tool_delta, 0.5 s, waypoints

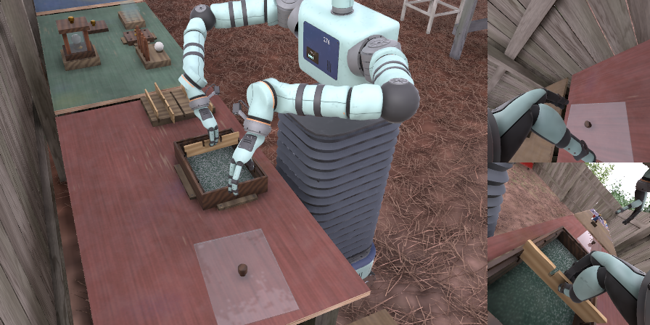R -104 835 1189, 4 100 -1, 41 -2 -91, 0, tips 13 33 103, 18 46 105, 3 46 104. L -6 690 830, 0 100 0, 45 0 89, 81, tips 13 10 103, 18 -89 104, 3 -90 105. Base. Camera 922, 0 61 79, 100 0 0

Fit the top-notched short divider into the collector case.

R496500503500500500501t503524487i498481490m501492496 L500500500 B500500500
